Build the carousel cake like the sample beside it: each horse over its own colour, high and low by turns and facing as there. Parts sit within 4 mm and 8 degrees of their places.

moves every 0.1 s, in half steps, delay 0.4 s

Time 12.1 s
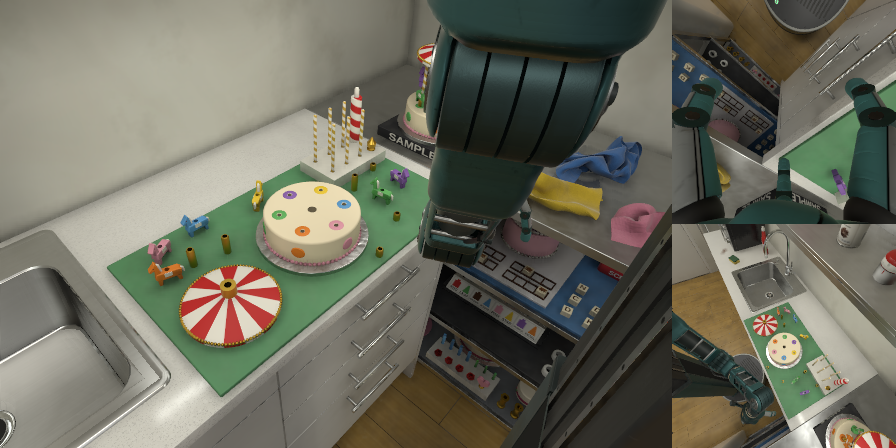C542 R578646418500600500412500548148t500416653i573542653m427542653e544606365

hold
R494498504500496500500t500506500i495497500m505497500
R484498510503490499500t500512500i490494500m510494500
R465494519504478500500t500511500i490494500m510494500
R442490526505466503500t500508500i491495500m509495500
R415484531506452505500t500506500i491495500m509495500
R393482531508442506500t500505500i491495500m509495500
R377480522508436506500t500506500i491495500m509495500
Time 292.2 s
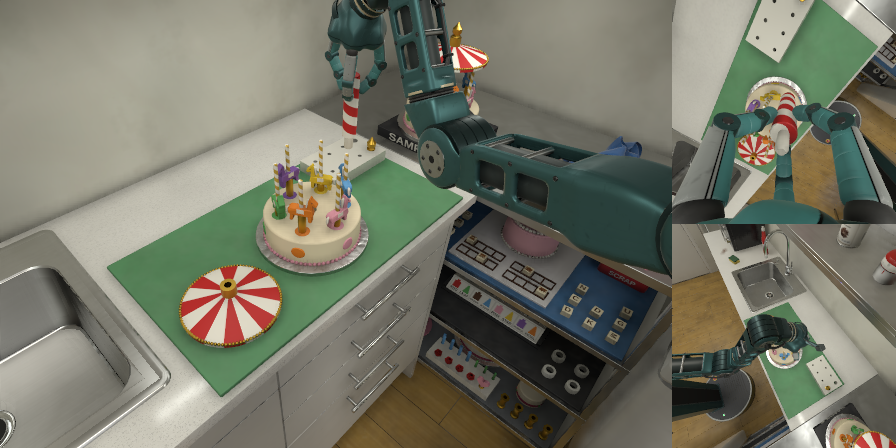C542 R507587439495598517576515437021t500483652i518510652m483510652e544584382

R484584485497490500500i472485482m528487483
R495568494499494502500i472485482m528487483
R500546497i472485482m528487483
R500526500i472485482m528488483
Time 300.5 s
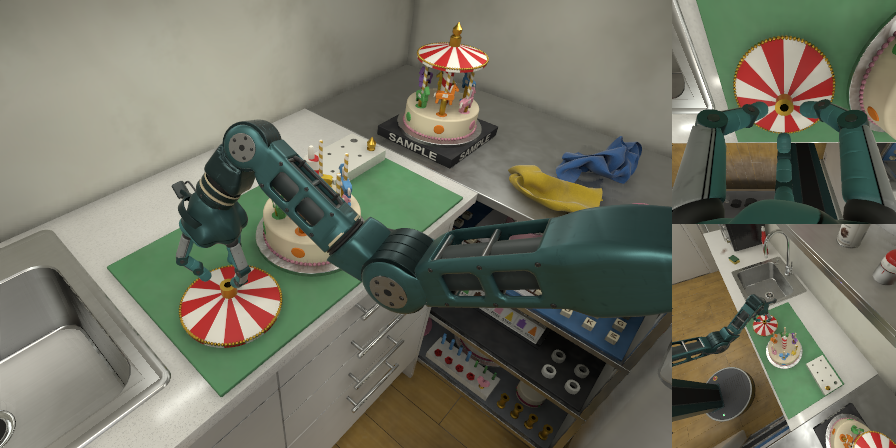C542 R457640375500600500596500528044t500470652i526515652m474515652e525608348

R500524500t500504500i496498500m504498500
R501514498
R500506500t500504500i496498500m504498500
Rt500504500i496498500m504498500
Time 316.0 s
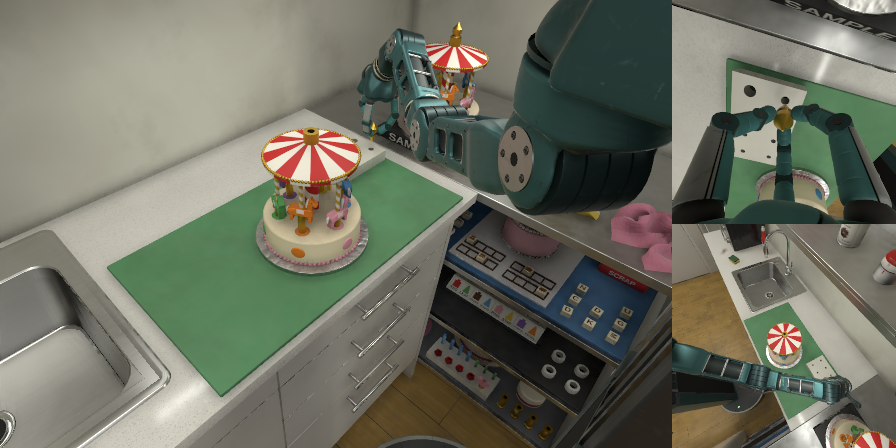C542 R527639497497600506552507415020t500481652i516509653m486508653e547595414

R505494494i494495497 B442500499
Ri494495497 B448500500
Ri494495497 B461500500
Ri494495497 B477500500
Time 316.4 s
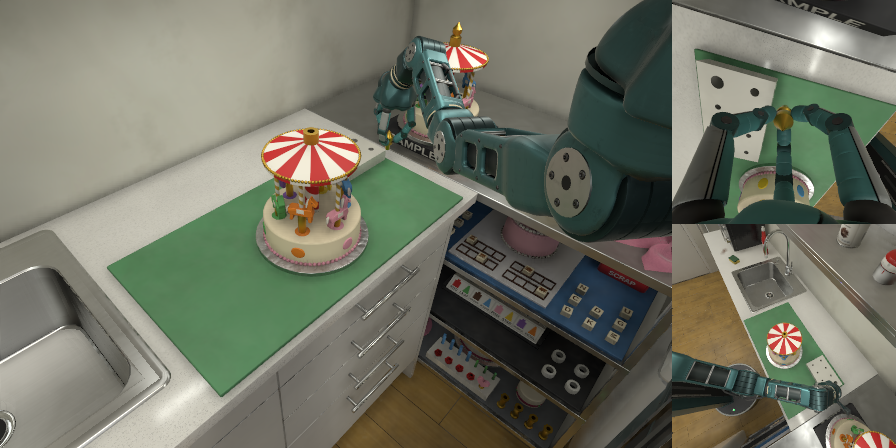C542 R539639486497600506552507415020t500481652i516509653m486508653e556595405

Ri495495497
Ri495495497
Ri495495497
Ri494495497
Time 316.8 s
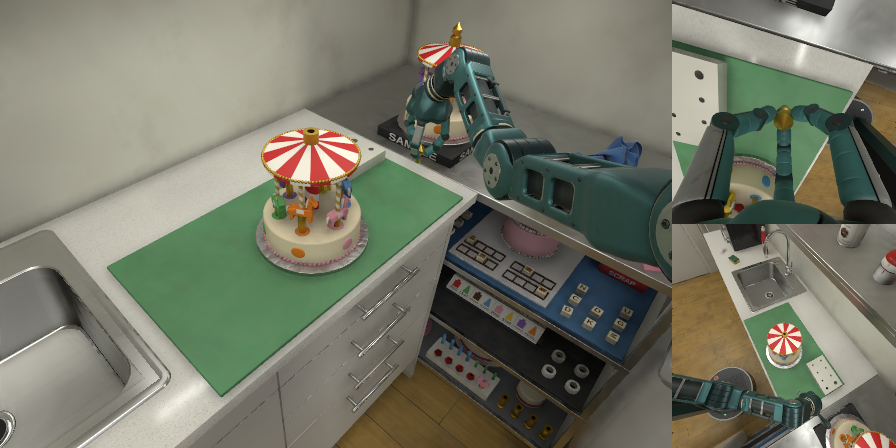C542 R554638471496600507551507415020t500481652i516509653m486508653e572595390

Ri494495497
Ri495495497
Ri495495497
Ri495495497m504497497
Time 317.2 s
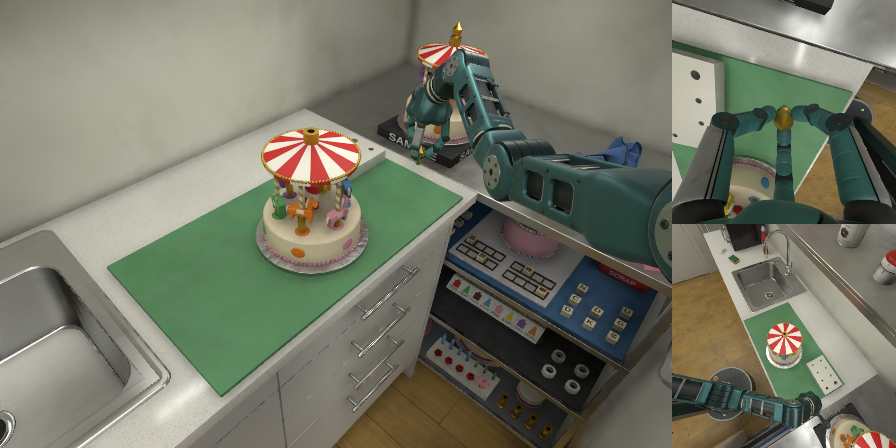C542 R553639472497600506551507415020t500481652i516509653m486508653e573595388

Rt500505498i495495497m504497497
Ri495495497
R501498498i495495498m504497498
R498490496i495495498m504497498
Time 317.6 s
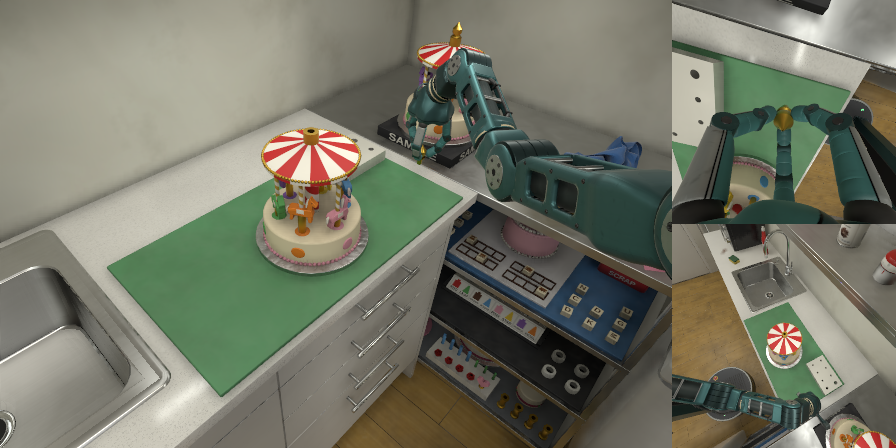C542 R554639471497600506551507415020t500481652i516509653m486508653e573595388

R491478493500498500500i495495498m504497498
R476464482500494500500i494494497m504497498
R462450471500490500500i494494497m504497498
R441436455498480499500i495494497m504497498
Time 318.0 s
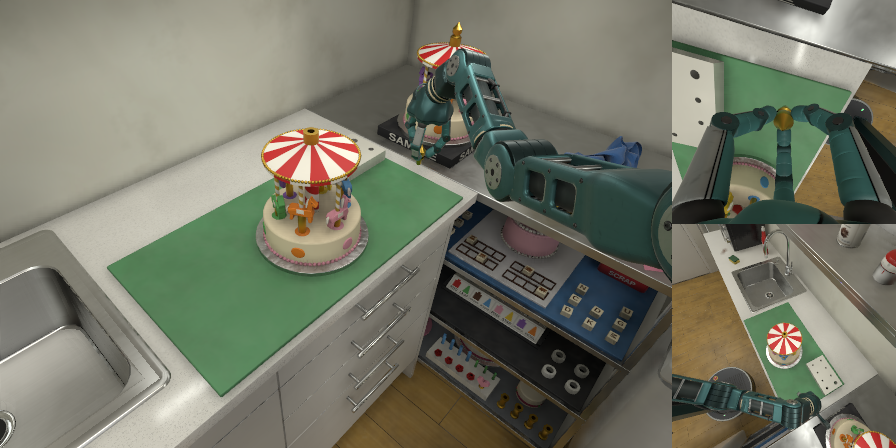C542 R553639471497600506551507415020t500481652i516509653m485508652e573595388

R427426444498470499500i495494497m504497498
R418424436498466499500i494494497m504497498
R416426432498464499500t500506498i494494497m505496498
R413426433498464499500i493493496m506496497
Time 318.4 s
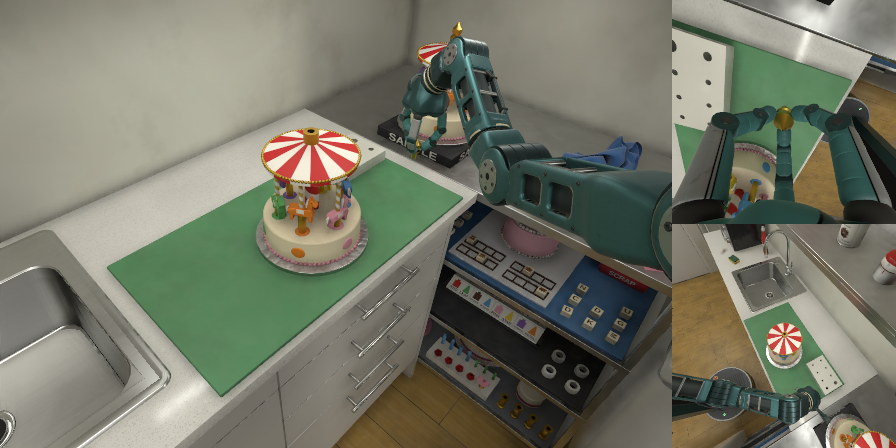C542 R548631467496600506556507417020t500481652i516509653m485508652e571596387

R411426432498462499500t500507497i493493496m506495497
R411426432497462500500i493493496m506495497
R414426431497464500500i493493496
R414428431497464500500t500505498i494494497m505496498
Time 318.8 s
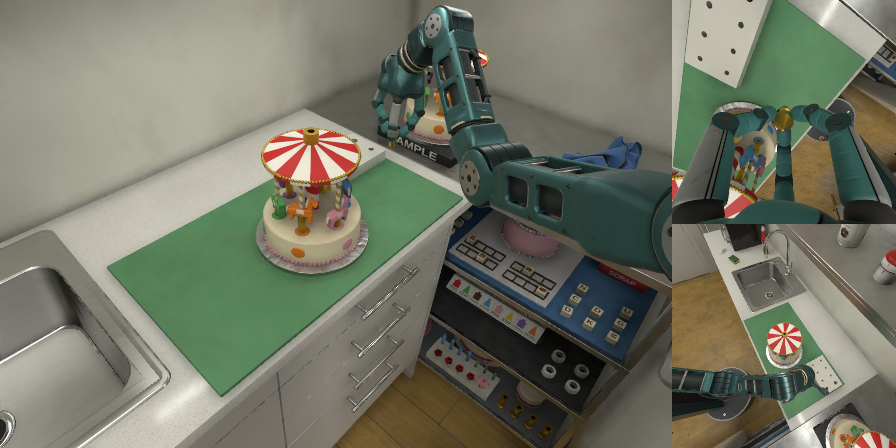C542 R531615454496600505574506433020t500481652i516509653m485508652e563596386

R413430433498464499500i495494497m504497498
R416436435498468499500t500504498i495495497m504497498
R424444439497474500500i494494497m504497498
R438460450499484502500t500505498i494494497m504497498
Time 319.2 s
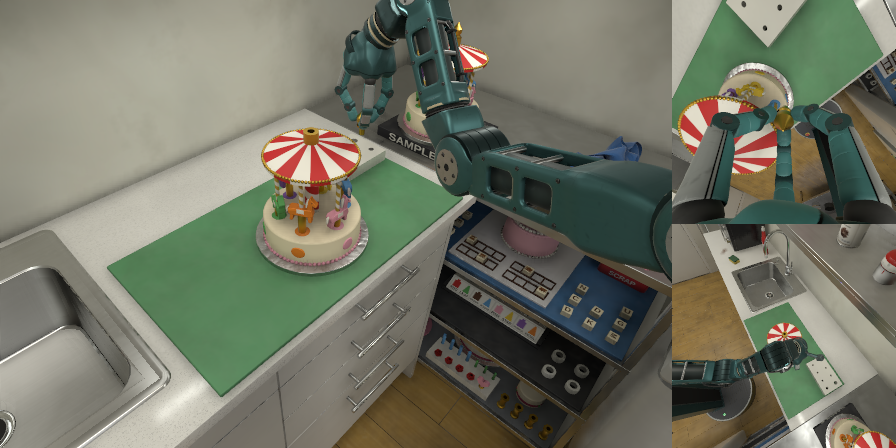C542 R514601440496600503589505454019t500481652i516509653m485508652e553590386

R453476463499492502500i495494497m504497498
R473494479i495494497m504497498
R487504490i494494497m504497498
R497510498i494494497m504497498
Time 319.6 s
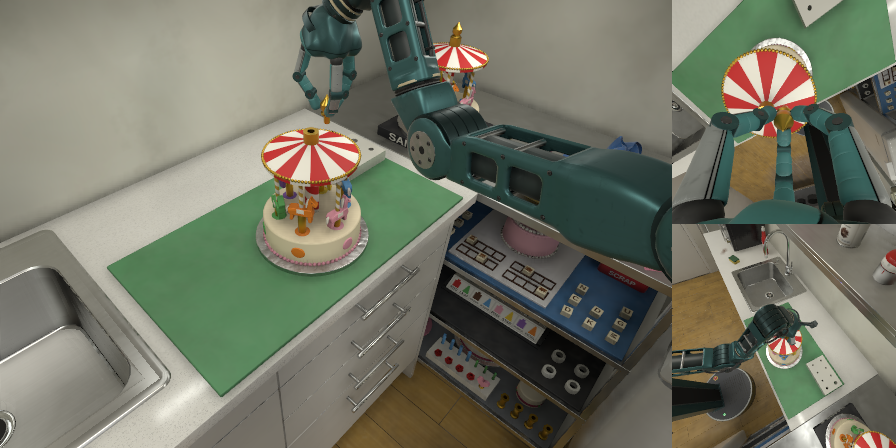C542 R497588427496600501596505474020t500481652i516509653m485508652e541581383

R500510500i494494497m504497498
R500508500i494494497m504497498
R500506500i494494497m504497498
Ri494494497m504497498
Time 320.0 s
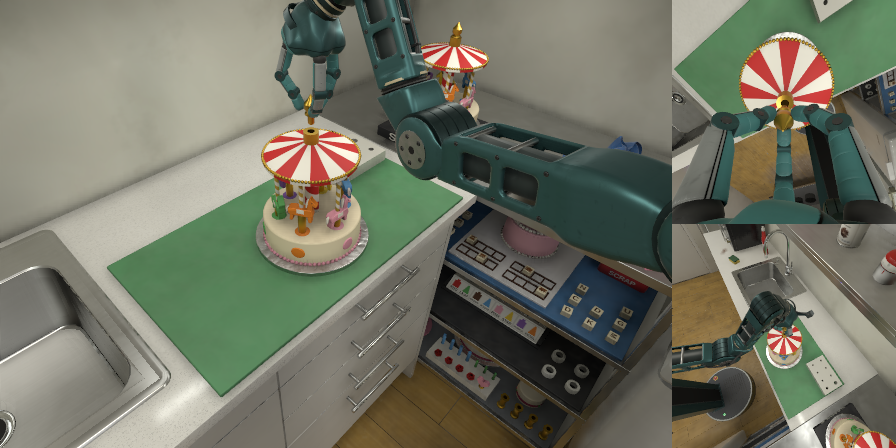C542 R492587422495600501597505476020t500481652i516509653m485508652e537579381

Ri494494497m504497498
Ri494494497m504497498
Ri494494497m504497498
Ri494494497m504497498
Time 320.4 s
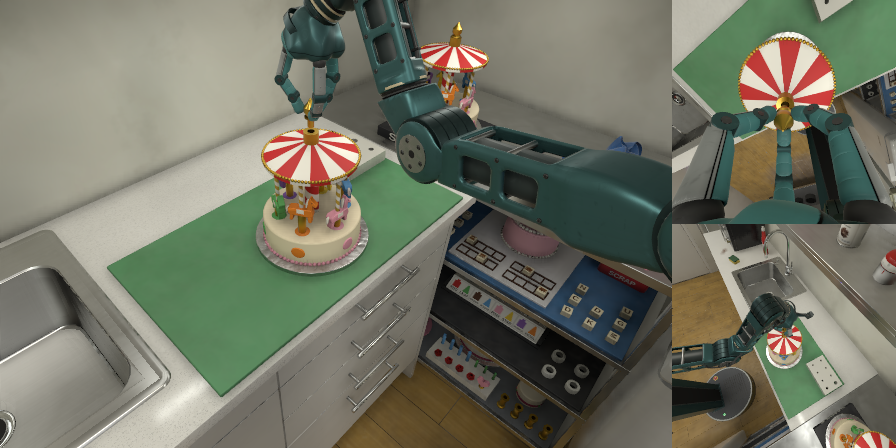C542 R492588423495600501597505476020t500481652i516509653m485508652e537580381

R500502500i494494497m504497498
R501504498i494494497m504497498
R501508498i494494497m504497498
R501510498i494494497m504497498
R500510500i494494497m504497498
R500510500i494494497m504497498
R500514500i494494497m504497498
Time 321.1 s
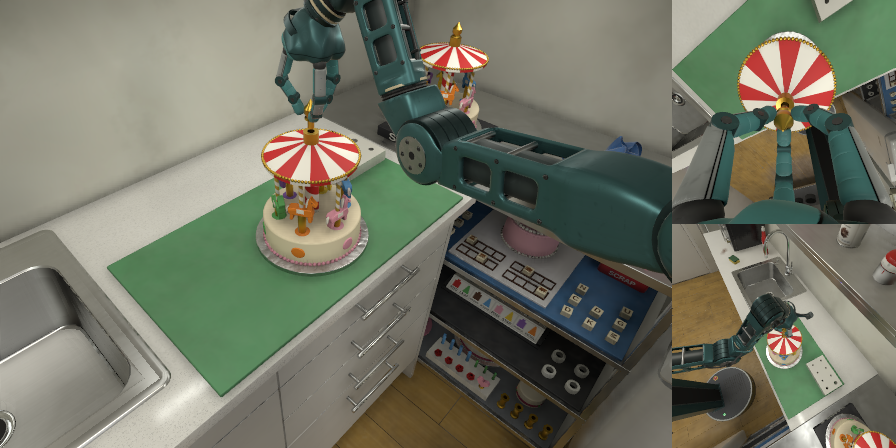C542 R492589422495600501597505476020t500481652i516509653m485508652e537581381

R500518500i494494497m504497498
R500518500i494494497m504497498
R500512500i494494497m504497498
R500506500i494494497m504497498
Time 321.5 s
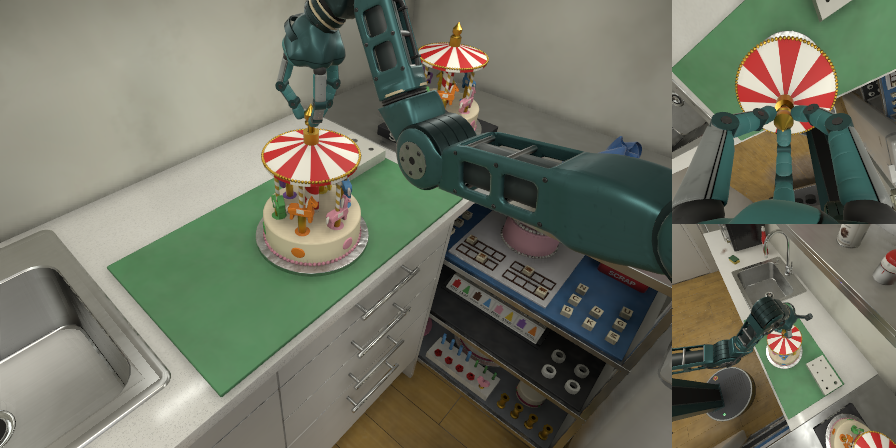C542 R492591422495600501597505476020t500481652i516509653m485508652e537582380

R500504500i494494497m504497498
R500504500i494494497m504497498
Ri494494497m504497498
R500502500i494494497m504497498
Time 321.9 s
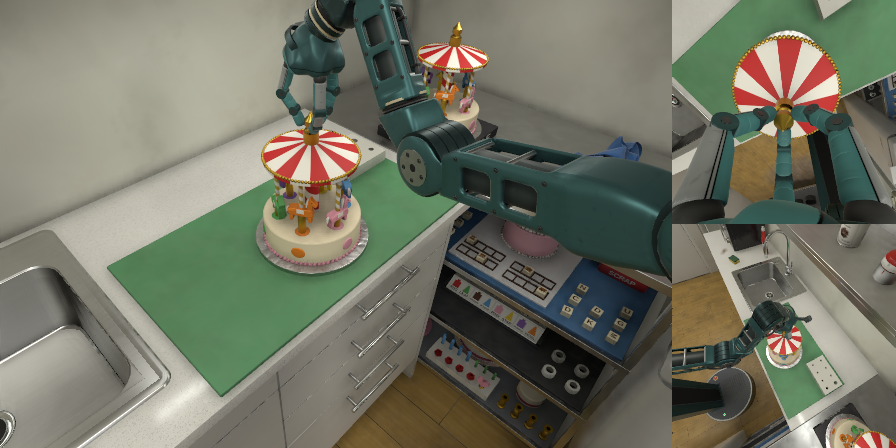C542 R492594422495600501597505476020t500481652i516509653m485508652e538585380

R500502500500498500500i494494497m504497498
Ri494494497m504497498
Ri494494497m504497498
Rt500504499i495495498m503497499
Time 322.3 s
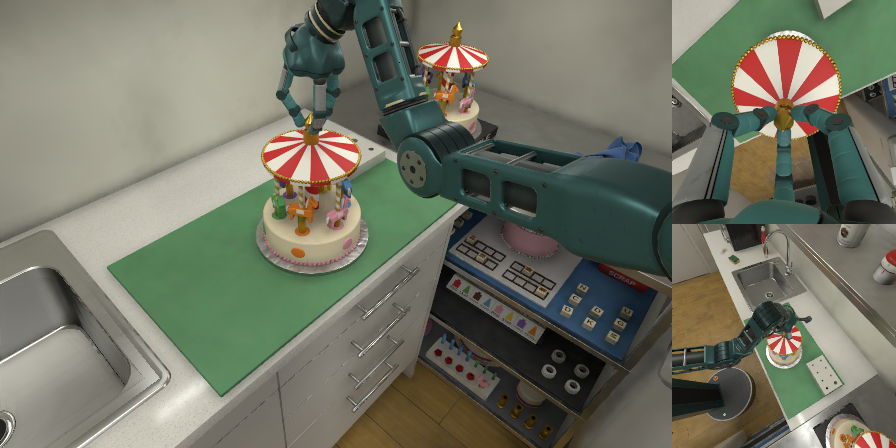C542 R492595423495600501597505476020t500481652i516509653m485508652e538585379

Rt500502499i498498499m501499499
Rt500499500i501500500m499500500
Rt500499500i501501500
Rt500498500i502501500m498501500
Rt500497500i502501500m498501500
Ri502501500m498501500
Rt500499500i502501500m497502500
R500498500i502501499
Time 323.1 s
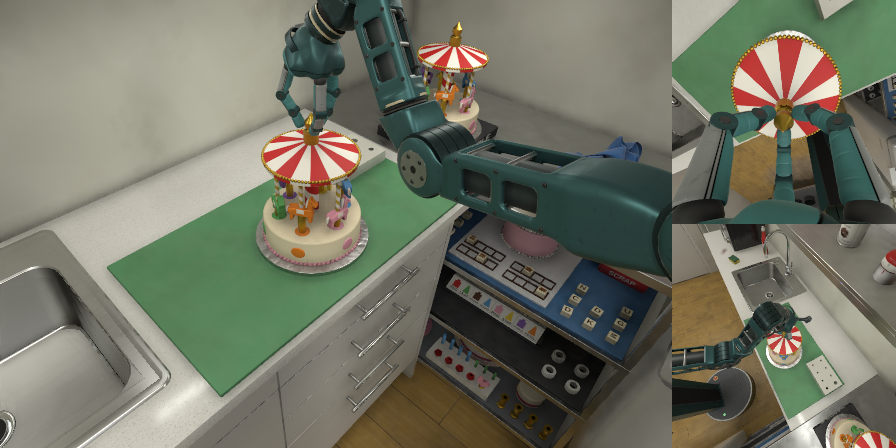C542 R492595422495600501597505476023t500480652i517510653m484509653e538585379

R500490500t500498500i502501499m497502500
R501478498t500499500
R500466497502500501500t500493500i506503500m494504500
R495458494t500489500i510506500m490506500
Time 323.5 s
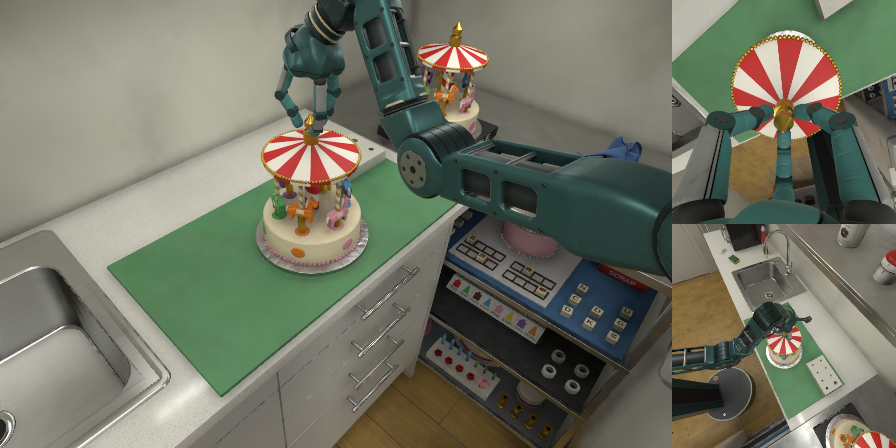C542 R492595423495600501597505476028t500477652i520511653m481511653e538586379

R483460477505498504500t500485500i514508500m486508500
R469470458509494507500t500484500i515509500m485509500
R452480435511486511500
R438484417511480511500
